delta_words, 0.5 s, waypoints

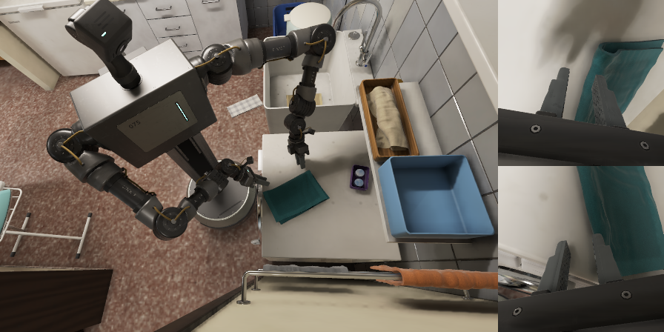R -46 1001 355, 77 63 -7, 36 -53 -77, 27. L 121 1002 434, 15 84 -52, 36 -53 -77, 28. Base. Camera 1042, -11 91 40, 99 12 0

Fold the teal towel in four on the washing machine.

R left 5 up 46 away 9 tipaway 0 open 3 L left 5 up 45 away 9 tipaway 0 B500500500
